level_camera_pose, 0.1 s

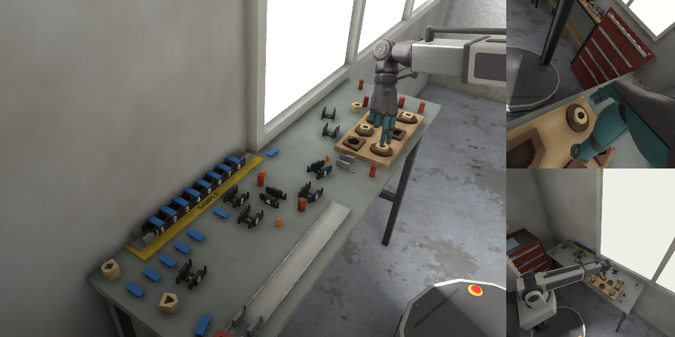R 395 682 1050, 0 100 0, -14 0 -99, 89, tips 15 -5 122, 24 99 120, 6 99 123, -9 32 78, -19 32 70. Base. Camera 761, 0 62 79, 100 0 0
R599671513500600500486500401089t500500500i500500500m500500500r500500500l500500500 B500500500

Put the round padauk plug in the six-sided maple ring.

R600670523500600500465500406071t500511500i500490503m500489500l500500501
